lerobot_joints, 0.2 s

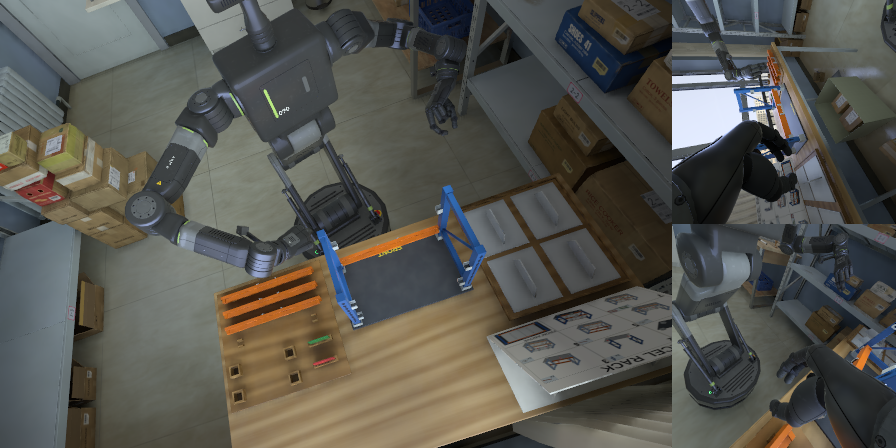R joints 87 55 -103 95 128 -72 -72, 362 -219 113, -23 -5 -97, -25 97 1, 32, tips 15 23 125, 24 70 126, 6 70 126, -10 40 66, -22 39 60. L joints -31 47 41 127 98 -64 -103, 339 359 174, 77 0 -64, 0 100 0, 24, tips 15 -27 124, 24 -67 125, 6 -66 125, -10 -40 66, -21 -39 60. Torso joints 366. Base. Camera 886 -177 1069, -47 8 -88, 51 84 -19
{"right_j1.pos": 87.1, "right_j2.pos": 55.3, "right_j3.pos": -103.5, "right_j4.pos": 95.0, "right_j5.pos": 128.4, "right_j6.pos": -72.3, "right_j7.pos": -72.2, "right_grip.pos": 33, "right_thumb_x.pos": 15.0, "right_thumb_y.pos": 23.3, "right_thumb_z.pos": 124.7, "right_index_x.pos": 23.7, "right_index_y.pos": 70.3, "right_index_z.pos": 125.8, "right_middle_x.pos": 5.9, "right_middle_y.pos": 69.6, "right_middle_z.pos": 125.6, "right_ring_x.pos": -10.0, "right_ring_y.pos": 39.8, "right_ring_z.pos": 66.1, "right_little_x.pos": -21.7, "right_little_y.pos": 39.5, "right_little_z.pos": 59.7, "left_j1.pos": -31.2, "left_j2.pos": 47.5, "left_j3.pos": 41.3, "left_j4.pos": 127.3, "left_j5.pos": 98.0, "left_j6.pos": -64.1, "left_j7.pos": -103.4, "left_grip.pos": 25, "left_thumb_x.pos": 15.0, "left_thumb_y.pos": -27.4, "left_thumb_z.pos": 124.2, "left_index_x.pos": 23.7, "left_index_y.pos": -66.7, "left_index_z.pos": 125.3, "left_middle_x.pos": 6.1, "left_middle_y.pos": -66.0, "left_middle_z.pos": 125.0, "left_ring_x.pos": -9.8, "left_ring_y.pos": -40.1, "left_ring_z.pos": 66.3, "left_little_x.pos": -21.2, "left_little_y.pos": -38.9, "left_little_z.pos": 59.9, "t1.pos": 365.8, "forward.pos": 0.0, "left.pos": 0.0, "turn_left.pos": 0.0}

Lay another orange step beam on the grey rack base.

{"right_j1.pos": 86.7, "right_j2.pos": 52.0, "right_j3.pos": -103.7, "right_j4.pos": 86.8, "right_j5.pos": 127.3, "right_j6.pos": -84.9, "right_j7.pos": -87.7, "right_grip.pos": 33, "right_thumb_x.pos": 15.1, "right_thumb_y.pos": 22.6, "right_thumb_z.pos": 124.7, "right_index_x.pos": 23.7, "right_index_y.pos": 70.6, "right_index_z.pos": 125.8, "right_middle_x.pos": 5.9, "right_middle_y.pos": 69.5, "right_middle_z.pos": 125.7, "right_ring_x.pos": -10.1, "right_ring_y.pos": 39.8, "right_ring_z.pos": 66.1, "right_little_x.pos": -21.8, "right_little_y.pos": 39.6, "right_little_z.pos": 59.1, "left_j1.pos": -31.2, "left_j2.pos": 47.6, "left_j3.pos": 41.5, "left_j4.pos": 127.3, "left_j5.pos": 98.1, "left_j6.pos": -64.2, "left_j7.pos": -103.2, "left_grip.pos": 25, "left_thumb_x.pos": 15.2, "left_thumb_y.pos": -27.7, "left_thumb_z.pos": 124.5, "left_index_x.pos": 23.4, "left_index_y.pos": -66.5, "left_index_z.pos": 125.4, "left_middle_x.pos": 6.8, "left_middle_y.pos": -66.0, "left_middle_z.pos": 125.4, "left_ring_x.pos": -10.6, "left_ring_y.pos": -40.2, "left_ring_z.pos": 66.4, "left_little_x.pos": -20.6, "left_little_y.pos": -38.9, "left_little_z.pos": 59.9, "t1.pos": 364.1, "forward.pos": 0.2, "left.pos": 0.1, "turn_left.pos": 0.0}
